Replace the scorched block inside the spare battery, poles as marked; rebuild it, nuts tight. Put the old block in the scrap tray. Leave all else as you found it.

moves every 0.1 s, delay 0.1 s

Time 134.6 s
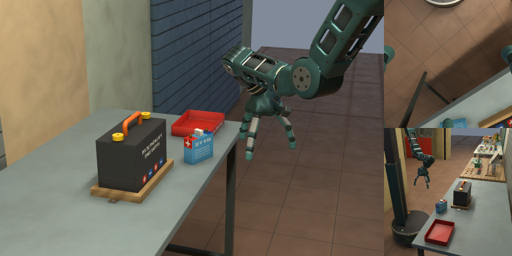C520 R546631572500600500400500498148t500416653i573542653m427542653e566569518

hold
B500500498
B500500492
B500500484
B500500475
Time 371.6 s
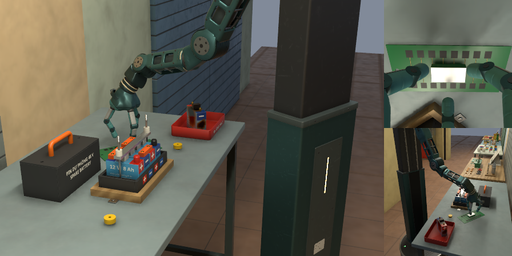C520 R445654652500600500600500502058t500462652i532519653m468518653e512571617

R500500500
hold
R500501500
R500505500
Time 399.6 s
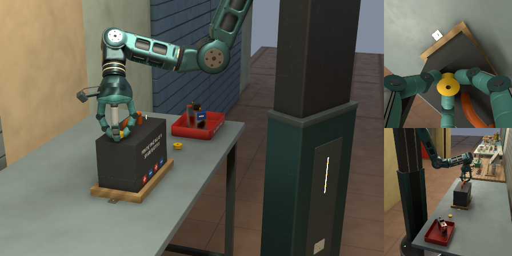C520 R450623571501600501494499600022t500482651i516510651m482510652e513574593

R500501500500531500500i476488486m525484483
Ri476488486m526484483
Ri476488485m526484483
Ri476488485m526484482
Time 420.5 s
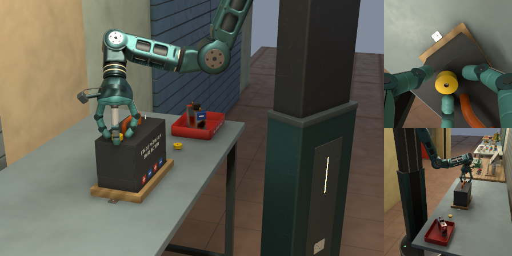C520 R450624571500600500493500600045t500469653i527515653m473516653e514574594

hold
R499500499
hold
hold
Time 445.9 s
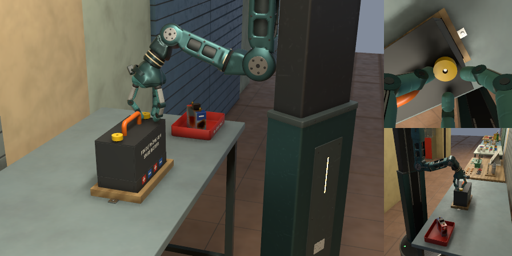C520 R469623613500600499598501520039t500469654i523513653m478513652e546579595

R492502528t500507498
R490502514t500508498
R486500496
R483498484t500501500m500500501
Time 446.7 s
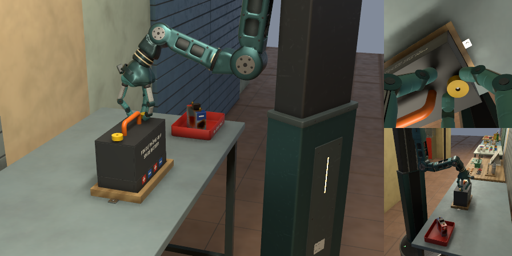C520 R461623615501600500598499521036t500474652i523513652m477513653e541579597

R510500503500461500500
R502499501499470501500m499500500
R499500500499488500500
hold
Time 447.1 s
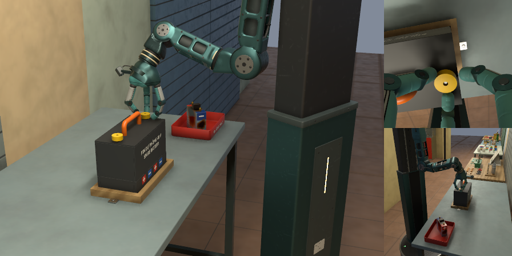C520 R465623616499600500583501556036t500474652i523513652m478513652e538579598

R499500499500500500500
hold
Rt500502500i498499500m502499500
Rt500507500i493496500m507496500
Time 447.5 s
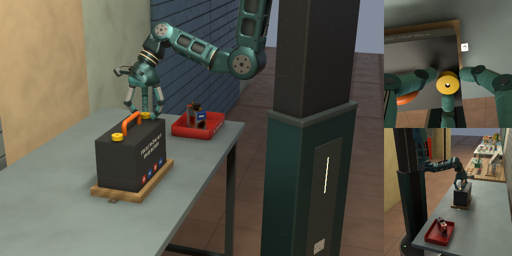C520 R465623616500600500582500557036t500474652i523513652m477513652e538579598

Rt500504501i498499500m503498500
Rt500506497i492495496m508495496
Rt500514492i482490489m517490489
Rt500522487i472484480m527485481
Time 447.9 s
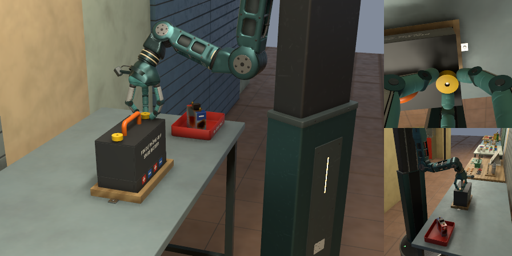C520 R465623616500600500582500557025t500478652i518511652m483510651e538579598

R501499500500503500500t500520489i474485483m523486484
R501499500500520500500t500514493i482489489m517490490
R501499500500538499500t500516492i479488487m520489488
R501499500501547500500t500519490i476486484m523487485
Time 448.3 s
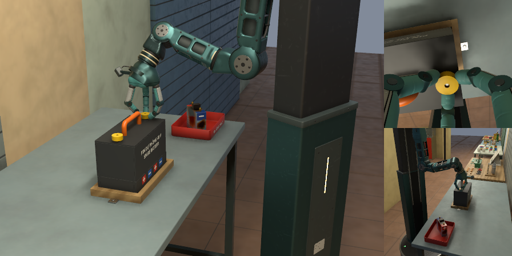C520 R465624616500600500592500540023t500479651i517510651m484509650e541579597

R501499500501546501500t500521488i473485481m525485482
R500499501500530501500m525486483
Ri474485482
hold
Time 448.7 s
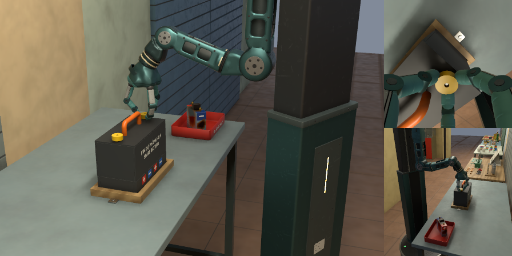C520 R465624615500600499599500489022t500479650i516509650m485509650e544579595

R500498501
Rt500517492i480488488m519489488
Rt500506498i493496497m507496497
Rt500499500i501500500m499500500
Rt500499500
Rt500499499i501501499m499501499
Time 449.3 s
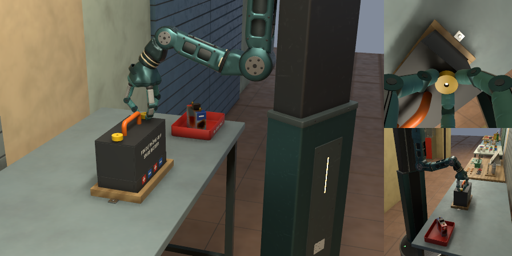C520 R465624616500600500599500489026t500477651i518510651m483510651e544579595

Rt500499499i502501499m499501499
Rt500495500i505503500m495503500
Rt500494501i507504501m492504501
Ri506504502m493504502
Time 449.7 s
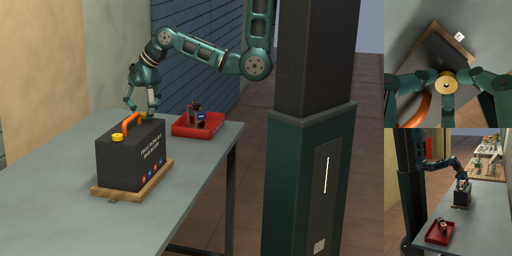C520 R465623616500600500599500489033t500473651i521512650m480512650e544579595

hold
R500501500500497500500t500499501i503501501
R500501500500481500500t500499501
R500500500500463499500
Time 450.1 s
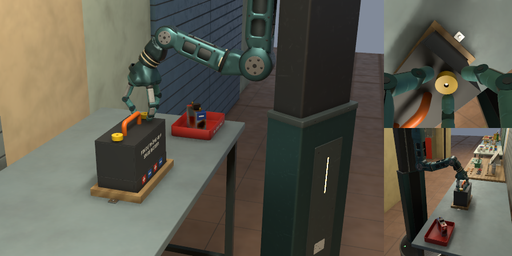C520 R465624616500600500600500494043t500470652i526515652m474515652e544579595

R500499501500453500500
R500500501500454500500
R499500500500470501500
hold
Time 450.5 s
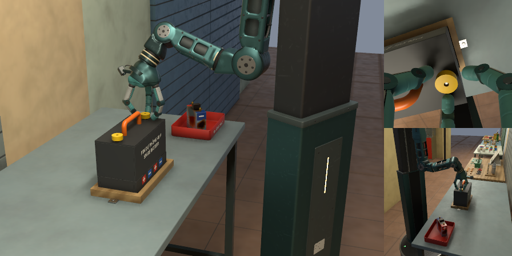C520 R465624616500600500585500553044t500469652i526515652m474515652e538579598

hold
hold
hold
hold
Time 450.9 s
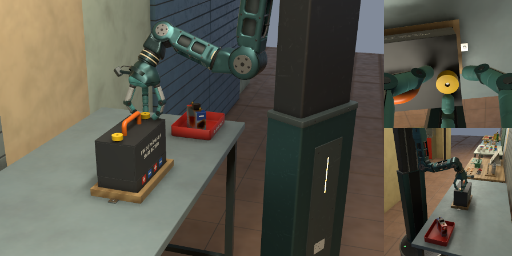C520 R465623616500600500582500557044t500469652i526515652m474515652e538579598

hold
hold
R499500500t500505500i496498500m504498500
Rt500511500i491495500m509495500
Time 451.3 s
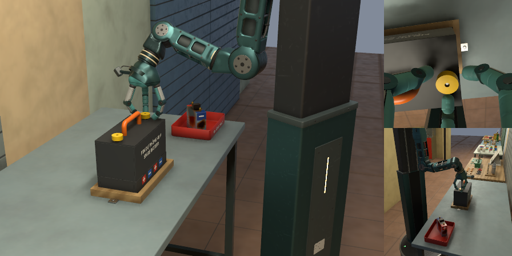C520 R465624616500600500583500556044t500469652i526515652m474515652e538579598

Rt500512500i491495500m510494500
Rt500510500i490494500m510494500
Rt500500499i496498500m504498500
Rt500506497i495497497m506496496
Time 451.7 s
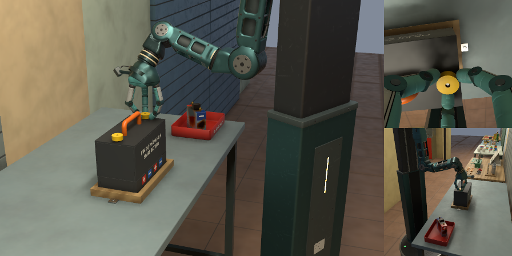C520 R464623616500600500583500556025t500480653i518511653m482510653e538579598

Rt500516492i483490489m519489488
R500500500500503499500t500526487i472484481m529483480
R500500500500519499500t500527485i470483479m531482478
R500500500500538500500
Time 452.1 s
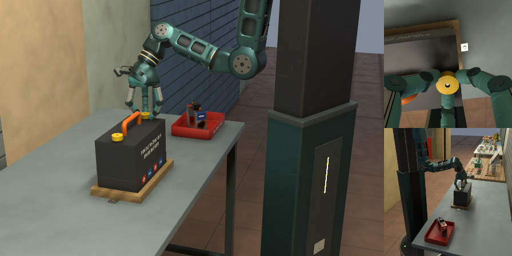C520 R465624616501600500585499553022t500480652i517510651m483510652e539579598

R500499500500548501500
R500499500501546501500m530482478
R499499500501530500500i472483480m530482478
R499499501500512500500
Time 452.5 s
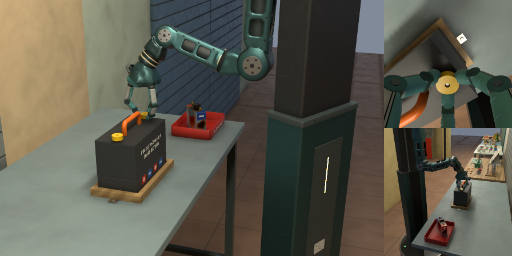C520 R465624615500600500600500494022t500480652i516510651m484509652e544579595

hold
hold
Rt500520490i477486486m523486485
Rt500507497i492495496m509495496
Rt500499500i501500500m499500500
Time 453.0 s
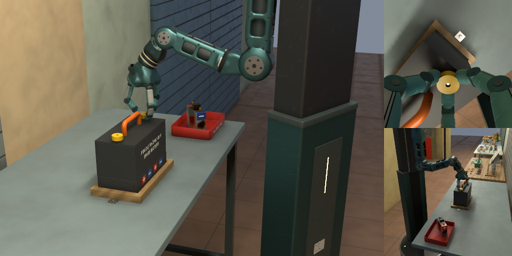C520 R464624615500600500600500490023t500480652i517510652m483510652e544579595

Rt500499500
R500500501500501500500t500498500i501500500m499501500
Rt500498500i501501500m499500500
Rt500495500i504502500m497502500
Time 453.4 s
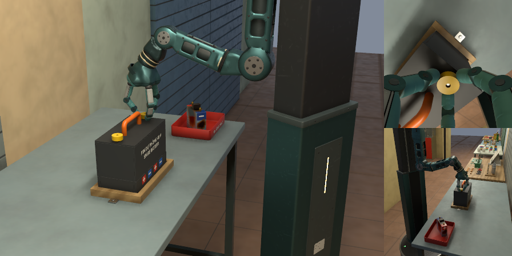C520 R464623616500600500599500489028t500478652i519511652m480511653e544579595

Rt500495500i504502500m496502499
Rm496502499
Ri502501500m498501500
R501500500500497500500
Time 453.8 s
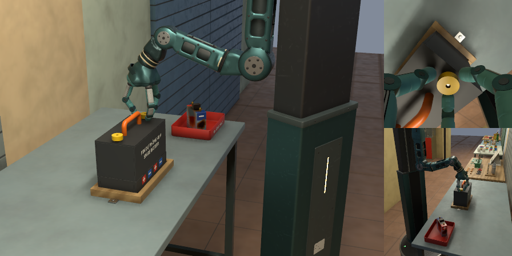C520 R464624616500600500599500489037t500473652i523513652m477514652e544579595

R501500500500480500500
R501500500500462499500
R500500500500453500500
R499500500500454500500
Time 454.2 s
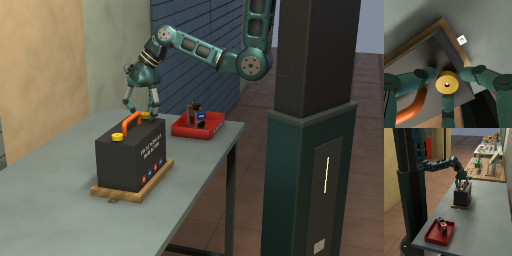C520 R465623615501600500597499525038t500473652i523513652m476514652e542579596

R498499501500470501500
hold
R501500500
hold
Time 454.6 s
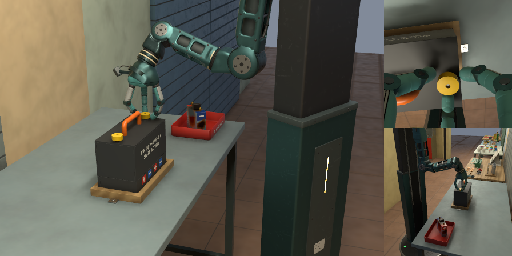C520 R464623616500600500582500557038t500473652i523513652m476514652e538579598

hold
hold
Rt500505500i496498500m505497500
Rt500511500i491495500m509495500
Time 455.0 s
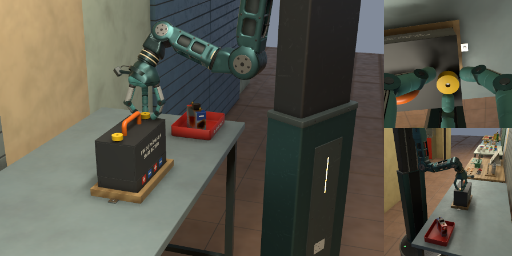C520 R464623616500600500582500557036t500474652i523513652m477513652e538579598

Rt500503499i497498499m503498499
R500500500t500510496i487493494m513493494
Rt500518490i478487486m522487486
Ri479488487
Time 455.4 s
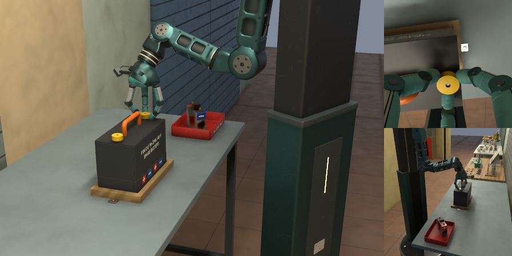C520 R464624615500600500582500557023t500480652i517510651m483510651e538579598

R500499501500510500500i480488488
R500499501500529499500t500516492
R501499501500544499500t500517491i479488487m521488487
R501499500500550500500t500520490i477486485m524486484
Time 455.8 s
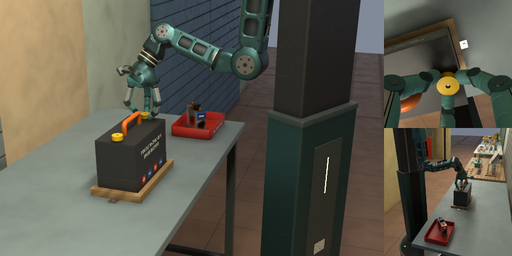C520 R464624616501600500597499525022t500481651i516509651m482510651e541579596

R501499498500540501500t500521488i475485483m529483480
R499499499501521502500t500524487i474485482m528483480
Rm527484481
R498499500500502500500m526484481
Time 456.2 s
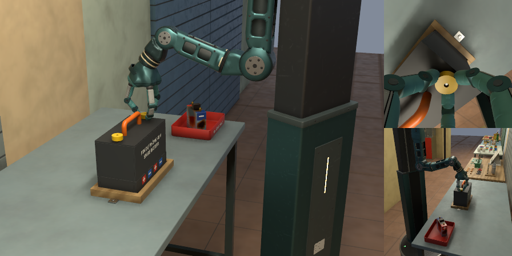C520 R465624616500600500599500490022t500479651i515509650m484509651e544579595

hold
hold
R498498500t500513494i486492492m514491492
Rt500499500i499500500m501500500
Ri501500500m499500500
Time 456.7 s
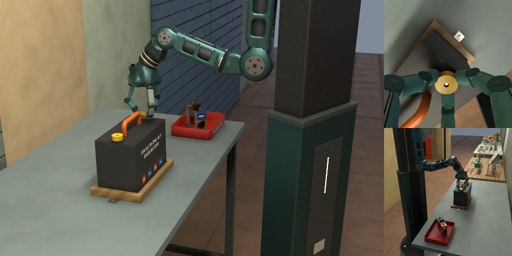C520 R465624615500600500599500490023t500478652i516509651m484509651e544579595

Rt500499500i501501500m499501500
Rt500499499i501501499m499501499
R499498500t500498499i501501499m499501499
R499491500t500491500i509505500m492505500
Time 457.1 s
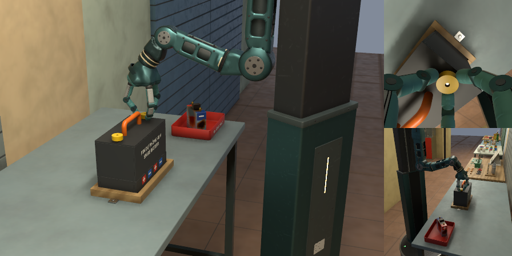C520 R465623616500600500599500489029t500476651i519511651m480511651e544579595

R500482500t500486501i516510501m484509500
R501471500t500483501i518511501m482510501
R502465501i512507501m488507501
R507468505
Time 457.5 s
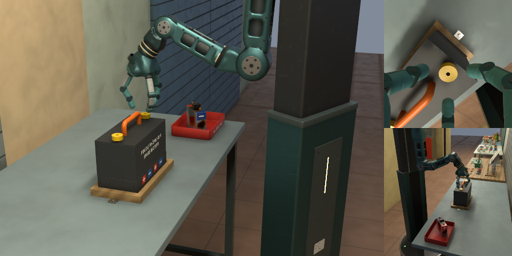C520 R465612616500600500599500489066t500459652i536521652m464521652e541579596

R514477510
R524488515
R529497518
R525500516
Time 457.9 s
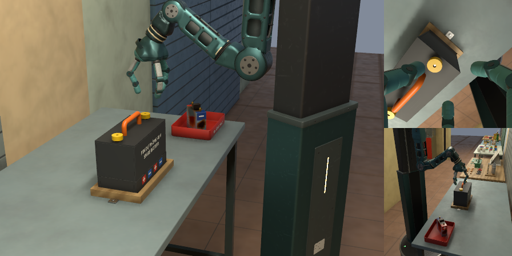C520 R472606620500600500599500489070t500457652i537521652m462522652e542579596

R517501511
R508501505
hold
hold
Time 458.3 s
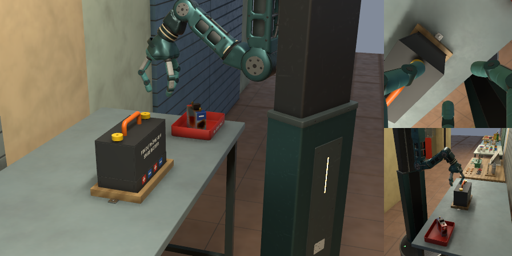C520 R478606624500600500599500489070t500457652i537521652m462522652e546579594

hold
hold
hold
hold
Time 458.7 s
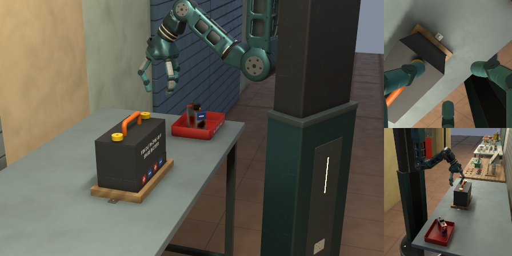C520 R478606624500600500599500489070t500457652i537521652m462522652e546579594

hold
hold
hold
hold
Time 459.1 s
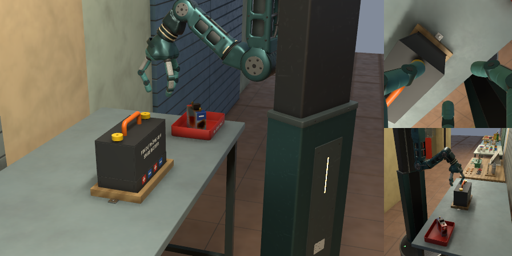C520 R478606624500600500599500489070t500457652i537521652m462522652e546579594

hold
hold
hold
hold
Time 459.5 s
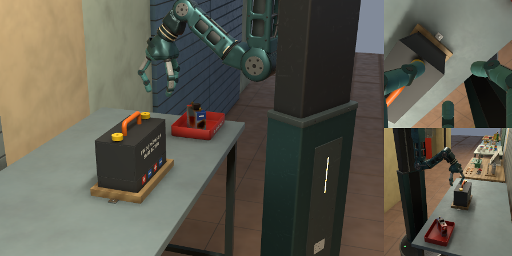C520 R478606624500600500599500489070t500457652i537521652m462522652e546579594

done
